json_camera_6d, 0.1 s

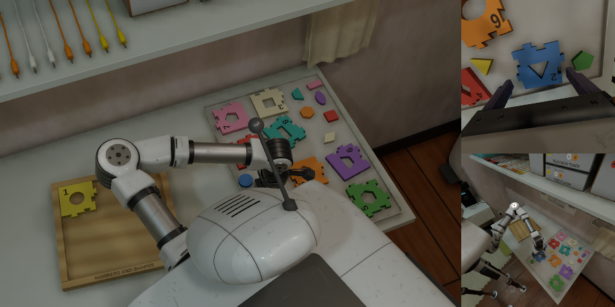R 104 127 1586, -1 55 83, 28 80 -53, 107. Base. Camera 1426, 1 -56 -83
{"arm": {"position": [0.104, 0.127, 1.586], "rotation": [0.960, -0.228, 0.165, 0.281, 0.803, -0.526], "gripper": 0.107}, "base": [0.000, 0.000, 0.000]}

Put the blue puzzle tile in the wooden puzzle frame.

{"arm": {"position": [0.105, 0.130, 1.589], "rotation": [0.960, -0.228, 0.164, 0.281, 0.803, -0.526], "gripper": 0.107}, "base": [0.000, 0.000, 0.000]}
